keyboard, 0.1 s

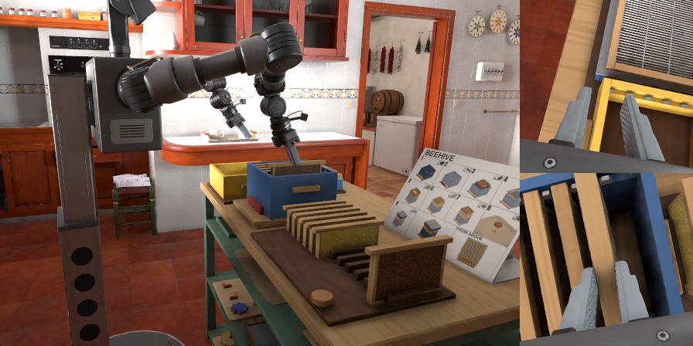R 128 260 1292, 40 91 14, 35 -1 -94, 19. L -54 235 1761, 58 79 21, 34 0 -94, 30. Base. Camera 470, 0 23 97, 100 -1 0

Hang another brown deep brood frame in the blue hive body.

R> f8 x19
